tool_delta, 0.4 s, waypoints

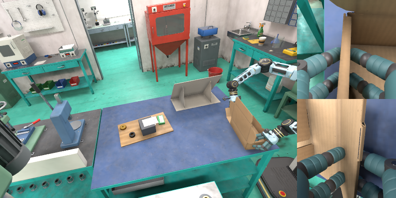R 600 906 954, 3 82 -58, -4 58 82, 0, tips 19 -9 128, 19 8 128, -19 7 128, -19 -8 128. L 570 902 622, -75 66 -3, -4 -1 100, 4, tips 18 9 127, 19 -11 129, -19 -12 129, -19 8 127. Base. Camera 936, -8 58 81, 99 13 0

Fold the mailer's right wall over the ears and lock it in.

R500495498498501500499t500512494i500478487m500478487r500522487 L495497507500507500496t500489495i500523487m500523487r500481489 B500500500
